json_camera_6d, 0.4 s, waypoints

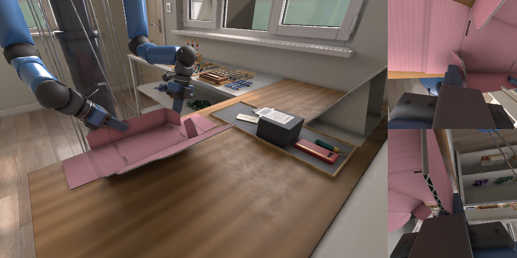R -251 -8 675, 58 38 72, -62 -35 70, 7. L -71 -59 765, -20 94 27, -73 4 -68, 0. Base. Camera 1158, 0 -85 -53
{"right": {"position": [-0.251, -0.008, 0.675], "rotation": [-0.521, 0.853, -0.033, -0.623, -0.353, 0.698], "gripper": 0.007}, "left": {"position": [-0.071, -0.059, 0.765], "rotation": [0.652, 0.334, -0.681, -0.733, 0.044, -0.679], "gripper": 0.000}, "base": [0.000, 0.000, 0.000]}

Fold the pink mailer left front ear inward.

{"right": {"position": [-0.251, -0.007, 0.678], "rotation": [-0.507, 0.861, -0.028, -0.634, -0.351, 0.690], "gripper": 0.000}, "left": {"position": [-0.102, -0.042, 0.738], "rotation": [0.653, 0.331, -0.681, -0.731, 0.042, -0.681], "gripper": 0.000}, "base": [0.000, 0.000, 0.000]}
